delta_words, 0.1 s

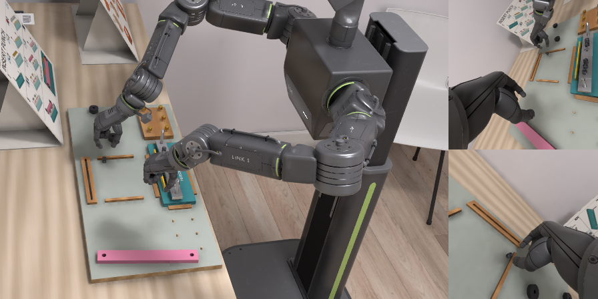R -163 1129 1383, 1 100 0, -97 1 -26, 11, tips 13 23 104, 13 56 105, 6 37 62, -8 34 55, -18 33 50. L -12 1035 1144, -1 100 0, 91 1 -42, 18, tips 12 -18 104, 13 -60 106, 6 -37 62, -9 -34 55, -18 -33 50. Base. Camera 1208, 8 62 78, 99 -14 0

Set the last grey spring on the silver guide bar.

R left 3 down 24 tipaway 0 open 1t500500500i500500500m500500499r500500500l500500500 L right 0 open 1t500500500i500500500m500500500l501500500
